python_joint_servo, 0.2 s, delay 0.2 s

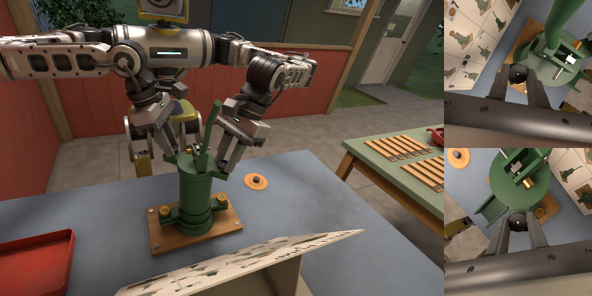R joints 95 40 -85 115 92 -74 14, 418 -59 252, 18 33 -93, 88 -47 0, 27. L joints 90 29 -80 89 94 -79 -12, 504 44 252, 11 -35 -93, -95 -31 0, 27. Torso joints 398. Base. Camera 846 -137 570, -73 36 -58, 37 92 11
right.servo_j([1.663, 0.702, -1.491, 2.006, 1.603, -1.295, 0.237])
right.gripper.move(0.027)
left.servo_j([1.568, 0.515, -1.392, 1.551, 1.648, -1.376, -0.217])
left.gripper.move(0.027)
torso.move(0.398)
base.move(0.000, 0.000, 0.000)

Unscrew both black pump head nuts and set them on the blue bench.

right.servo_j([1.572, 0.623, -1.404, 1.742, 1.869, -1.459, -0.778])
right.gripper.move(0.000)
left.servo_j([1.626, 0.474, -1.474, 1.711, 1.361, -1.420, 0.818])
left.gripper.move(0.000)
torso.move(0.400)
